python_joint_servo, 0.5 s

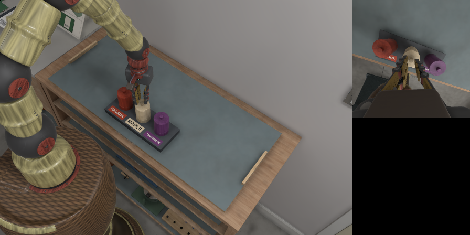R joints 21 3 43 107 0 27 -22, 434 -156 168, 0 0 -100, 0 -100 0, 20. Torso joints 420. Base. Camera -311 -482 1232, 55 13 -83, 28 -96 3
arm.servo_j([0.371, 0.060, 0.746, 1.865, 0.001, 0.467, -0.376])
arm.gripper.move(0.020)
torso.move(0.420)
base.move(0.000, 0.000, 0.000)

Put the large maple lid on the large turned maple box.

arm.servo_j([0.369, -0.102, 0.690, 1.983, 0.001, 0.569, -0.374])
